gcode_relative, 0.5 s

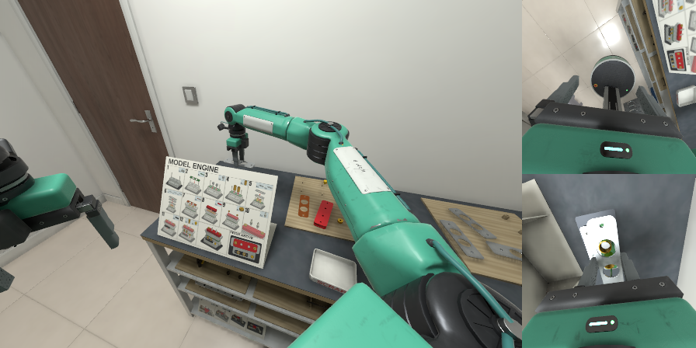R 774 -333 174, 0 2 -100, 58 -81 -1, 43. L 411 123 317, 0 0 -100, 0 -100 0, 110. Base. Head -32 33. Camera 131 -48 562, 71 -44 -55, -53 -85 0

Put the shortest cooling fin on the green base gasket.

T1 G91 G1 X-0.8 Y2.8 Z-14.5 A0.1 B0.1 C-0.5 S33.3
M100 (base) 0.0 -0.2 0.0
